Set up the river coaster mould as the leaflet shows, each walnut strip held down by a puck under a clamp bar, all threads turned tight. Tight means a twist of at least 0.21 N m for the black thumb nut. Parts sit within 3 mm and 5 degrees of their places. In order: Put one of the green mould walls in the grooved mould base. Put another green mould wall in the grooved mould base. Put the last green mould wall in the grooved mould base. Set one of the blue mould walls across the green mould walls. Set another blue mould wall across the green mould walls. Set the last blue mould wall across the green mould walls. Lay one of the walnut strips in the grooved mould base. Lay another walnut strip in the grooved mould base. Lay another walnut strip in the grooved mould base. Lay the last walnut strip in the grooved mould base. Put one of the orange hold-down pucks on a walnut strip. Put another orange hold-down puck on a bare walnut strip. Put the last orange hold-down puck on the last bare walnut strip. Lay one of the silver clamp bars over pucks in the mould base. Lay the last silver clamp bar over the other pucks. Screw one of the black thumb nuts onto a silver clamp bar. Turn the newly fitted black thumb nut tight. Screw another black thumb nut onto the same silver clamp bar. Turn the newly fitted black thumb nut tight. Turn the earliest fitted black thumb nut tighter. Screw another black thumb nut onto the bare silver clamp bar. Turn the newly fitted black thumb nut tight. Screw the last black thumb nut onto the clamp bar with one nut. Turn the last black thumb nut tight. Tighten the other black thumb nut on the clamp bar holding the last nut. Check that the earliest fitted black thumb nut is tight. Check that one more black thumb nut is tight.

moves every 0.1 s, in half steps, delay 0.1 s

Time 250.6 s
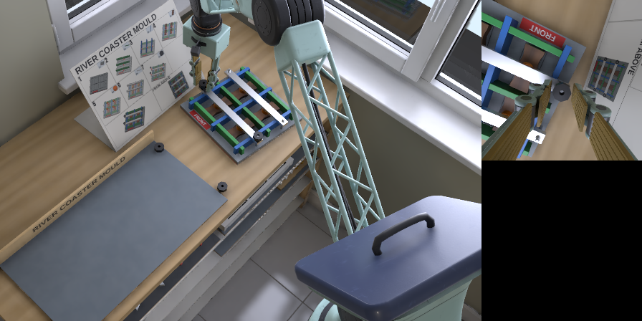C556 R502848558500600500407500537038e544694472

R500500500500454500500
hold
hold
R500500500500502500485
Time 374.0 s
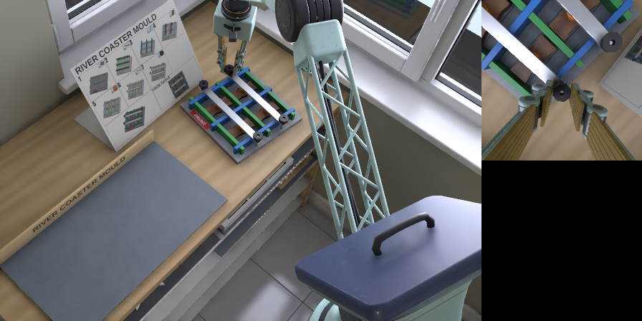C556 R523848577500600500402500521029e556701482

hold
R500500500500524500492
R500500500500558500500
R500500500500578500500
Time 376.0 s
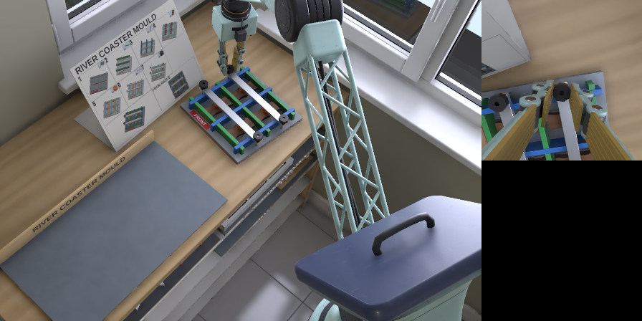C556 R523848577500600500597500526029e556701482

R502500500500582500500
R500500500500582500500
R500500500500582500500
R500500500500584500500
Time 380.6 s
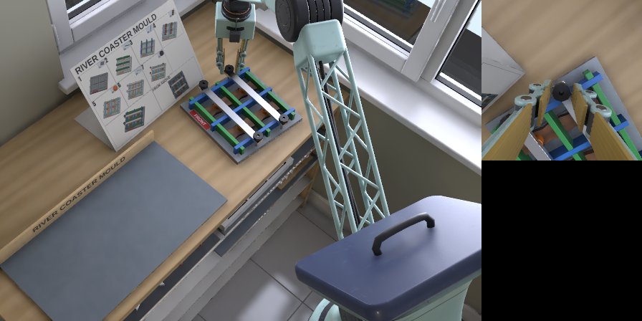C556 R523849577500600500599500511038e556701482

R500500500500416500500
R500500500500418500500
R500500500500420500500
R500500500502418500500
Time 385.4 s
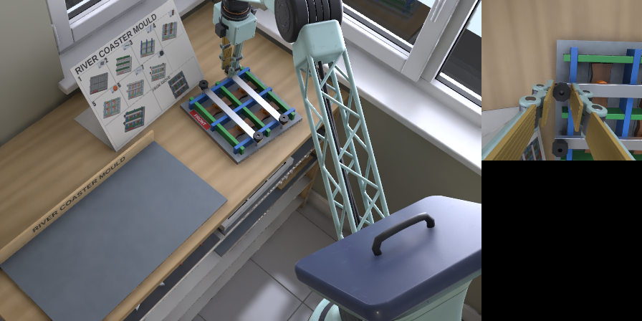C556 R523849577500600500558500419029e556702483

hold
R502500500500518500500
R502500500500536500500
R502500500500544500500
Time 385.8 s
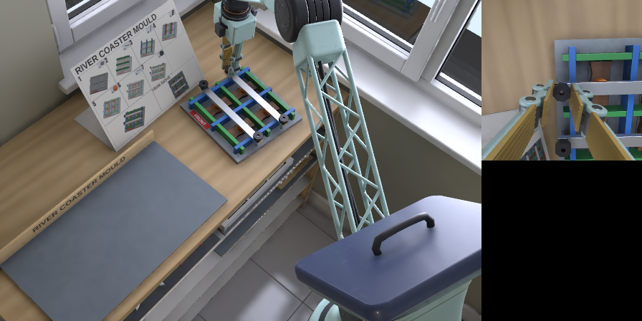C556 R523849577500600500547500412029e556702483

R500500500500542500500
R500500500500528500500
hold
hold
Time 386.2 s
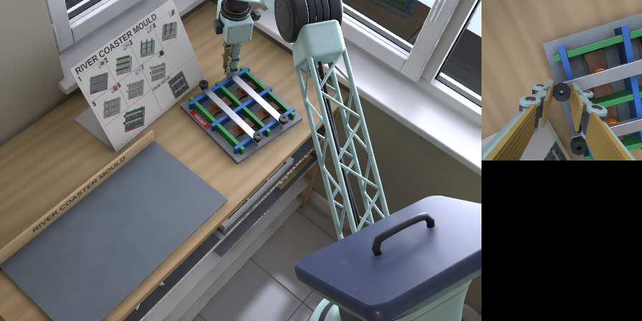C556 R523849577500600500530500405029e556702483

R502500500500522500500
R502500500500540500500
R502500500500546500500
R500500500500544500500
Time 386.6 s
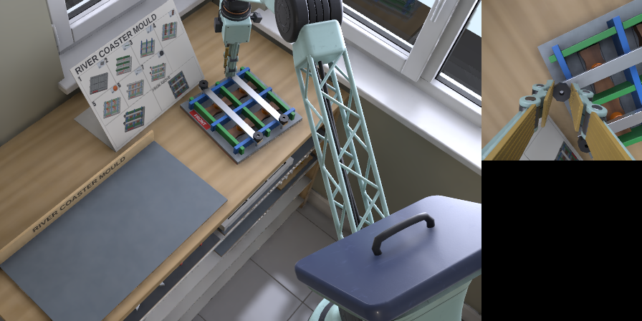C556 R523849577500600500509500400029e556702483

R500500500500530500500
hold
hold
R500500500500524500500
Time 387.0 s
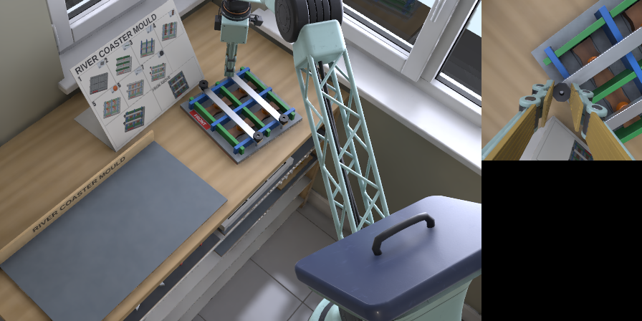C556 R523849577500600500498500400029e556702483

R500500500500542500500
R500500500500550500500
R500500500500546500500
R500500500500530500500
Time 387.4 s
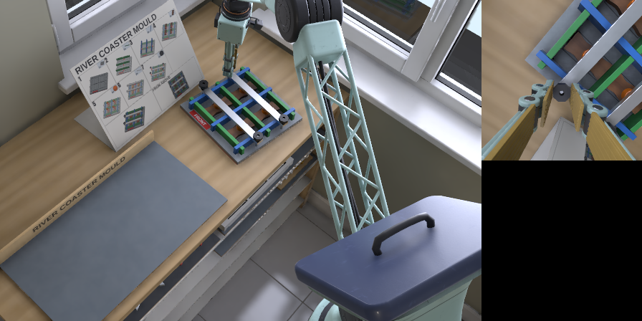C556 R523849577500600500472500404030e556702483

hold
hold
R500500500500504500505
hold
R500500500500500500500
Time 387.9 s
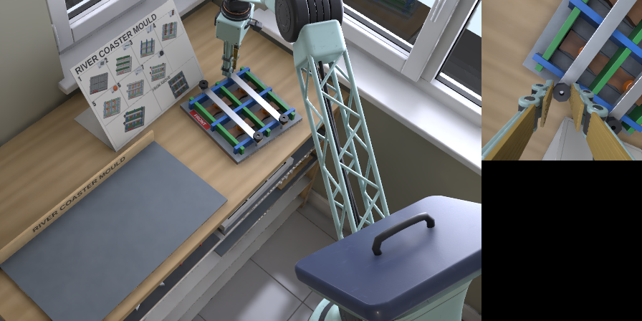C556 R523849577500600500465500406030e556702483

R500500500500486500500
R500500500500472500500
R500500500500464500500
R500500500500462500500
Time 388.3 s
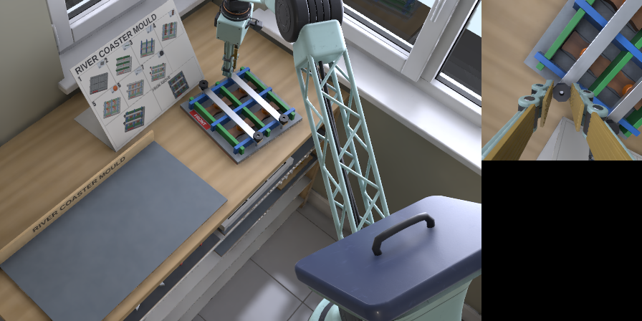C556 R523849577500600500477500403030e556702483

R500500500500462500500
R500500500500464500500
R500500500500476500500
hold
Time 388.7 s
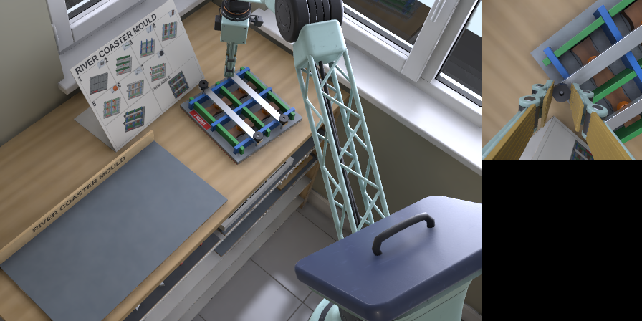C556 R523849577500600500502500400030e556702483

hold
R500500500500498500511
hold
hold
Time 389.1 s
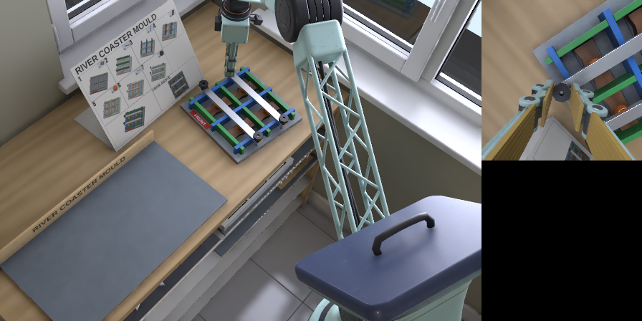C556 R523849577500600500503500400030e556702483

hold
hold
hold
R500484500
R502468498500496500500
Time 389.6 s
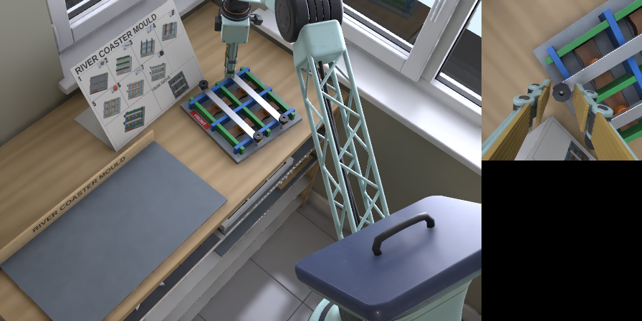C556 R523849577500600500504500400041e556701482

R505456493500480500500
R511458487500460500500
R525466474500442500500
R536474461500432498500
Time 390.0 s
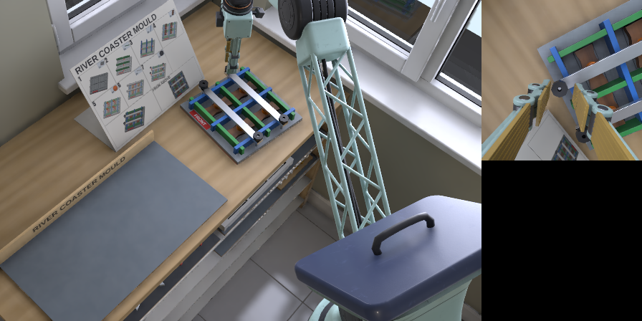C556 R524841576500600500519500402041e558696480

R541484454500428498500
R542490451498428498500
R544496451498430498500
R543496453498430498500
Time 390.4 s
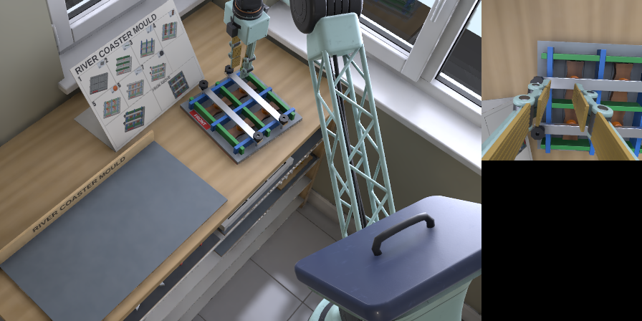C556 R534837565500600501570501429041e564683472

R543498453498428498500
R542498451498428498500
R542500451498430498500
R542500451498430498500
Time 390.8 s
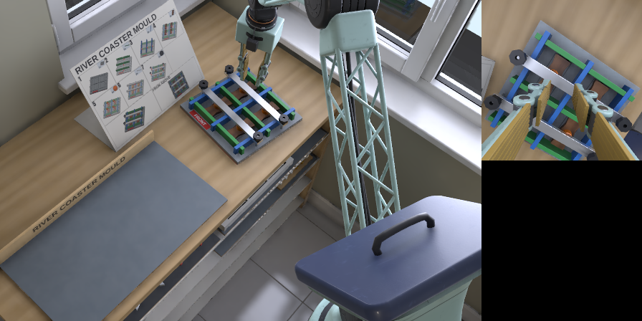C556 R542837557499600502595501468041e568677468

R543500453498428498500
R542498451497428497500
R543500453497428497500
R545500453498428498500
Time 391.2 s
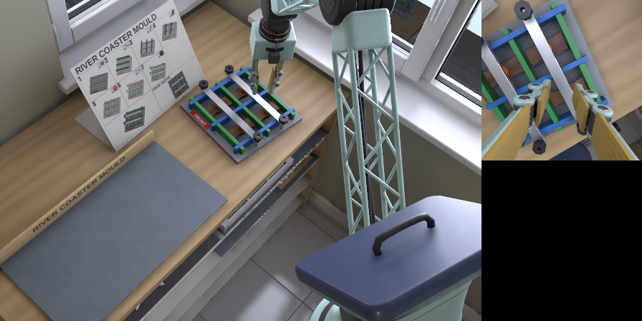C556 R551837546499600502598500520041e573670463

R545500453498430498500
R540498452498430498500
R539500454497432497500
R540502458497436497500
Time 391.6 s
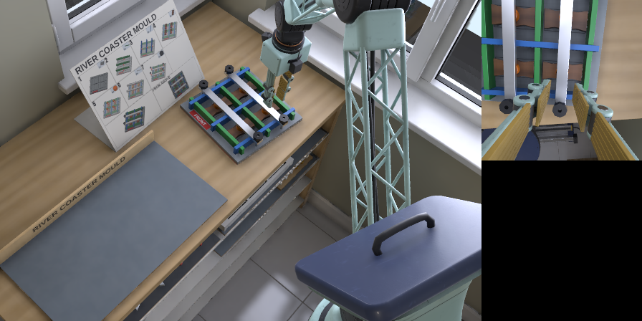C556 R561837535499600501570500571041e579663458

R531506466498446498500
R524508472498458498500
R514510482498472498500
R508510490498482498500
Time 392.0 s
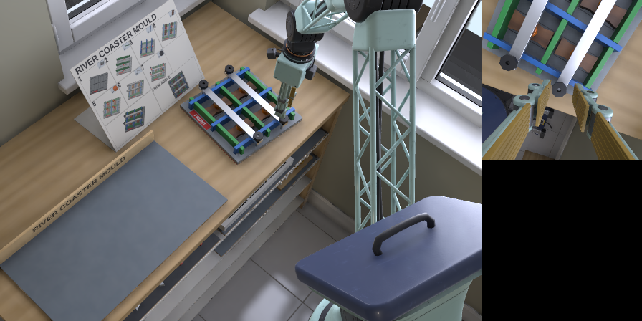C556 R567839528500600501539499592041e582661456

R503508497498490498500
hold
hold
hold
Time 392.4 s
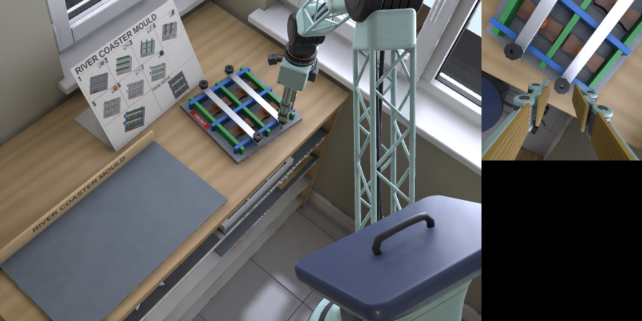C556 R568840527500600500533500594041e582662457

R500510500500502500500
R500520500
R500532500500502500500
R500536500
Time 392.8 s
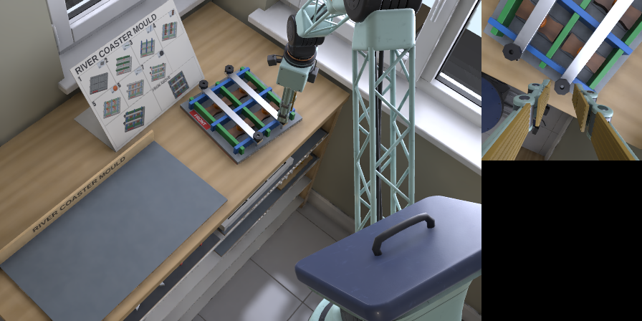C556 R568842527500600500534500594041e582663458

R500530500
R500520500
R500510500
hold
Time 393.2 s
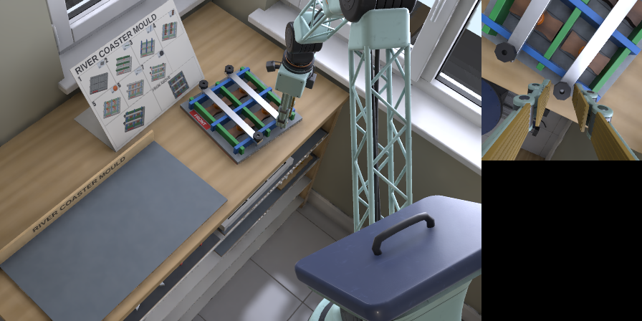C556 R568848527500600500534500594041e581667462

hold
hold
R500500500500500500482
hold
hold
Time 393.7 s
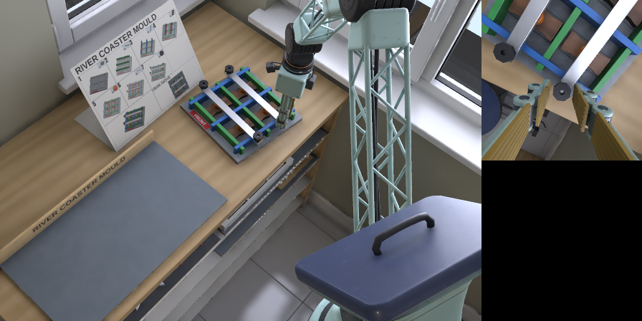C556 R568848528500600500534500594040e581667462

hold
hold
hold
R500500500500518500491
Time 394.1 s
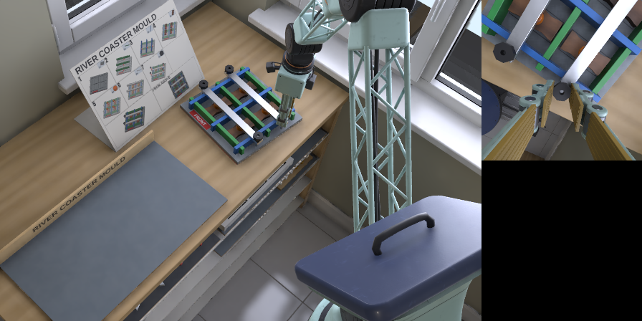C556 R568848528500600500535500594029e581667462

R500500500500550500500
R500500500500574500500
R500500500500582500500
R500500500500584500500
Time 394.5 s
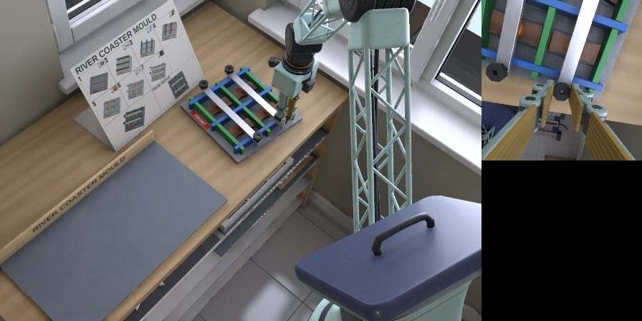C556 R568848528500600500573500568029e581667462

R500500500500584500500
R500500500500574500500
R500500500500558500500
R500500500500546500500
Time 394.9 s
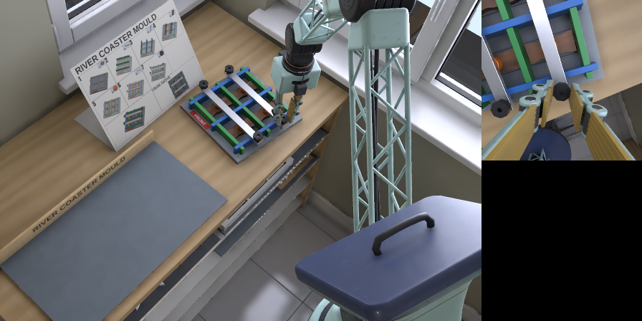C556 R568848528500600500598500521029e581667462

R500500500500542500500
R500500500500542500500
R500500500500542500500
R500500500500544500500
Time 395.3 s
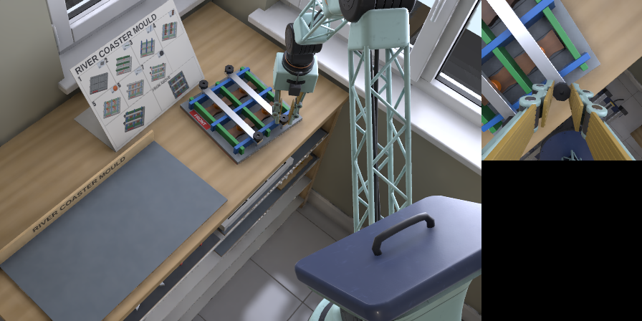C556 R568848528500600500600500491029e581667462

R500500500500544500500
R500500500500542500500
R500500500500542500500
R500500500500536500500
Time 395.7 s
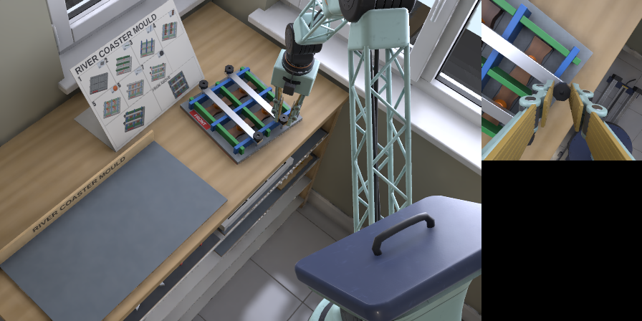C556 R568848528500600500592500461029e581667462

hold
hold
hold
R500500500500522500500
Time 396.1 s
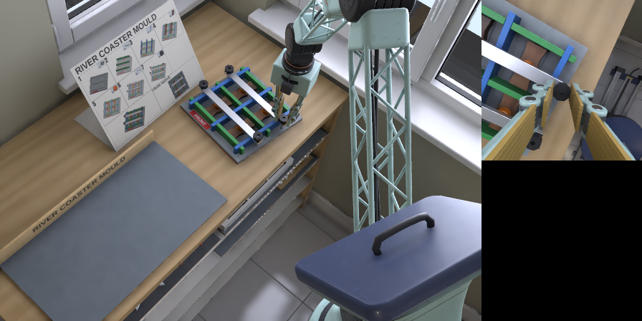C556 R568848528500600500589500454029e581667462

R500500500500540500500
R500500500500548500500
R500500500500544500500
R500500500500530500500
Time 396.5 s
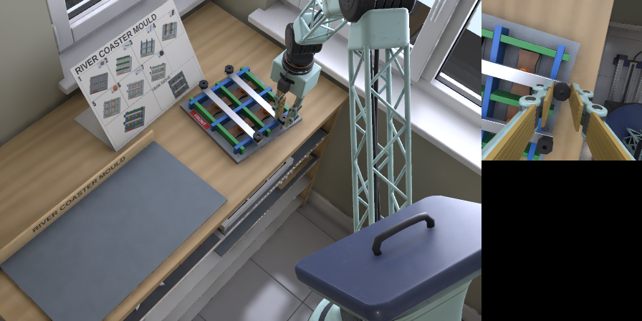C556 R568848528500600500575500434029e581667462

hold
hold
R500500500500524500500
R500500500500542500500
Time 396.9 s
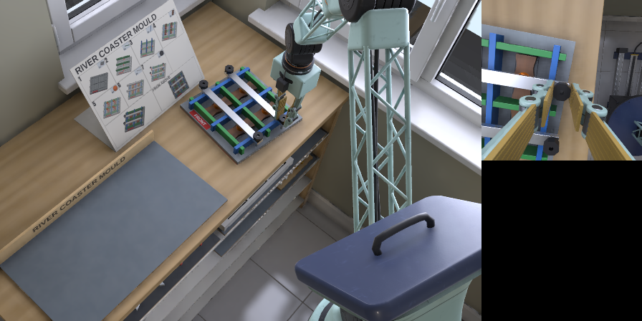C556 R568848528500600500567500425029e581667462

R500500500500550500500
R500500500500546500500
R500500500500532500500
hold
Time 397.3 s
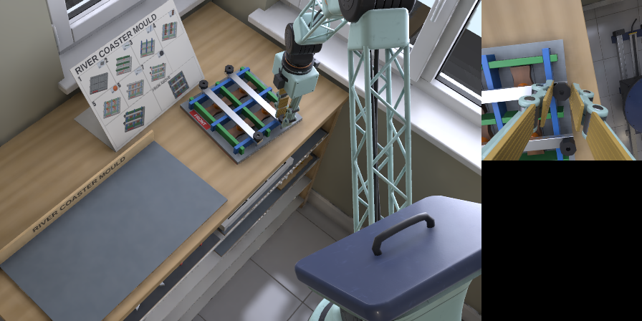C556 R568848528500600500545500411030e581667462

hold
R500500500500504500506
hold
R500500500500502500500
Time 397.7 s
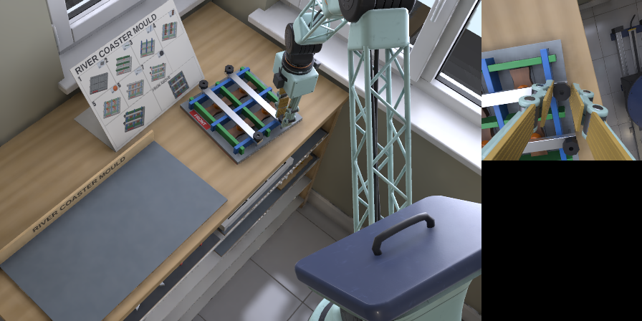C556 R568848528500600500542500409031e581667462

R500500500500490500500
R500500500500476500500
R500500500500468500500
R500500500500468500500
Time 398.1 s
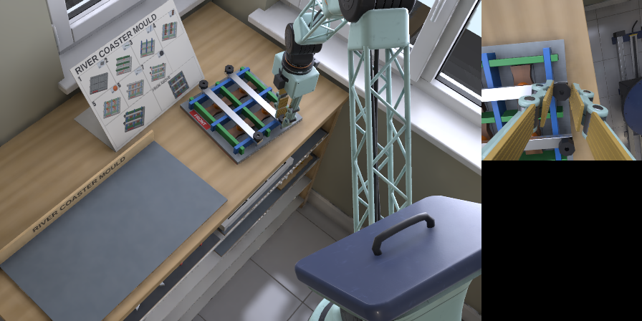C556 R568848528500600500554500416030e581667462

R500500500500468500500
R500500500500470500500
R500500500500480500500
hold
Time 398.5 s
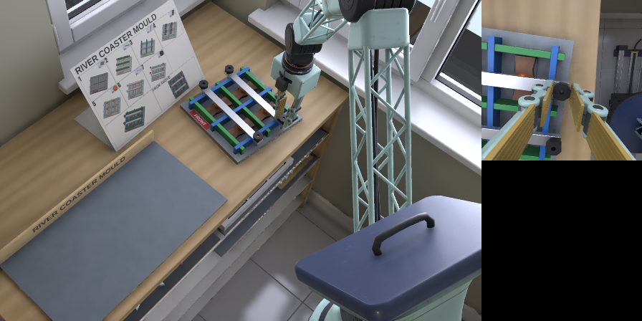C556 R568848528500600500569500427031e581667462

hold
R500500500500498500511
hold
hold
hold
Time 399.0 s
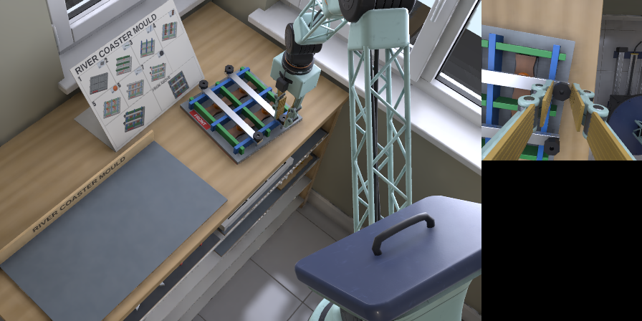C556 R568848528500600500570500428042e581667462

hold
hold
R500488500
R500474498
R492456492500498500500
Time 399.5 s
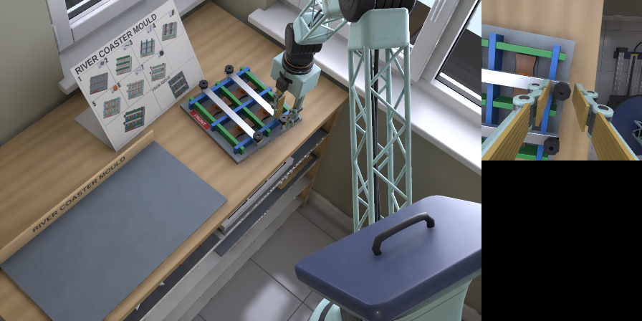C556 R568848528500600500570500428042e581666461

R479450480500496500500
R456458461500496500500
R439476446500494500500
R434492443
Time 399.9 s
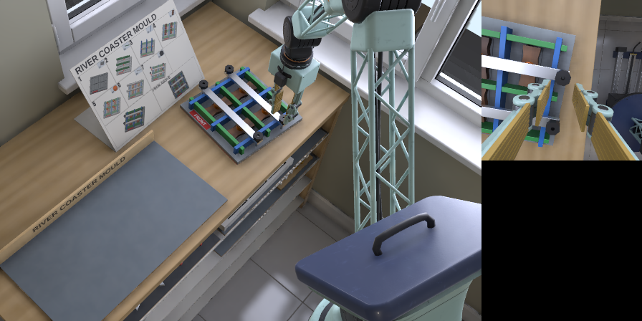C556 R563838523500600501571501430042e579660454

R441498446498496500500
R451502456498496500500
R461508466496496501500
R474512477
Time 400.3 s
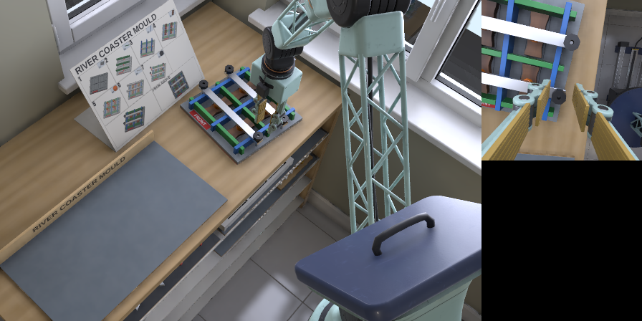C556 R551837512501600502574501432042e571656447

R487514489498498502500
hold
hold
hold
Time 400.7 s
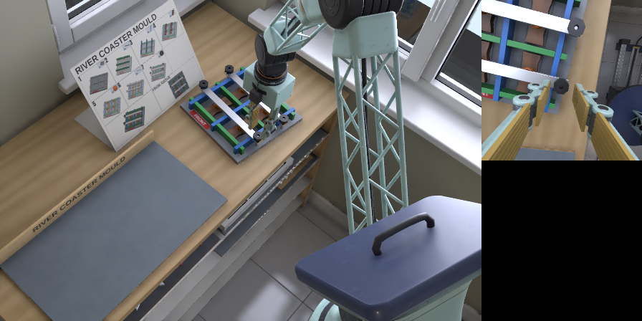C556 R547840509500600501575500433042e569657447

hold
R498512500498498500500
R498522500500494500500
R498532500
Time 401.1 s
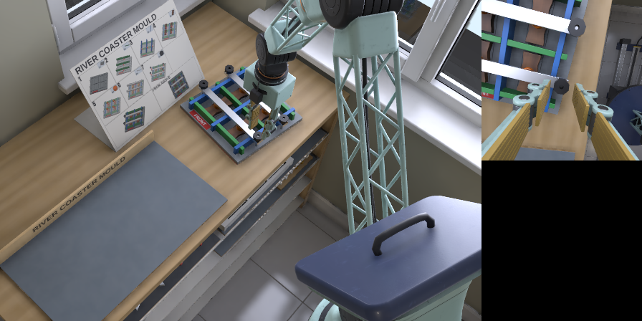C556 R547840509500600500575500434042e569657448

R500534498500498500500
R500532500
R500522502
R500508500
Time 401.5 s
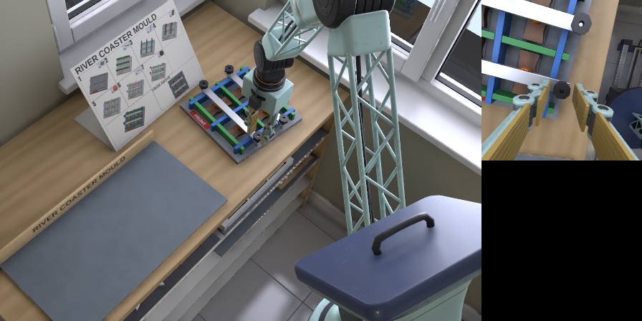C556 R547847509500600500577500436042e567661452

hold
hold
hold
R500500500500500500486
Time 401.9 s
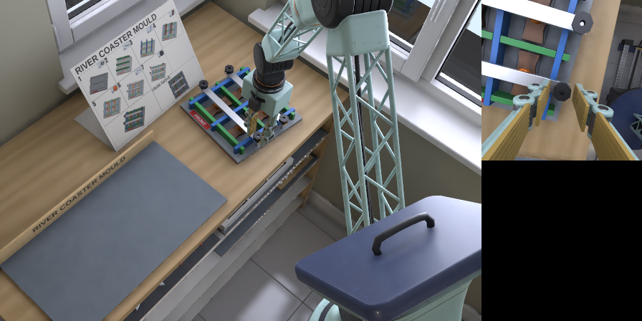C556 R547848509500600500577500436042e567662453

hold
hold
hold
R500500500
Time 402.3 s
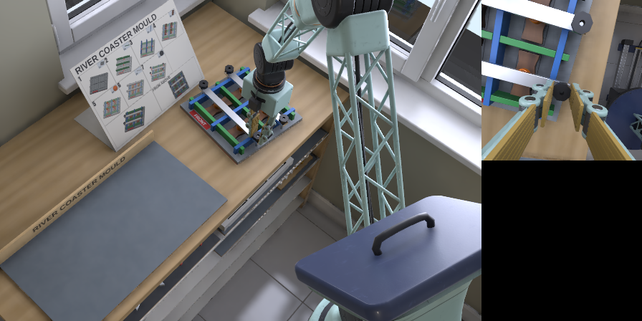C556 R547848509500600500576500436029e567662453

hold
R500500500500494500497
R500500500500482500500
R500500500500474500500
R500500500500472500500
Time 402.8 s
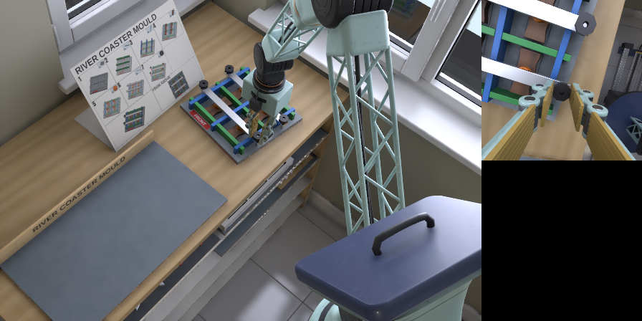C556 R547848509500600500583500443031e567662453

R500500500500478500500
R500500500500488500500
hold
hold
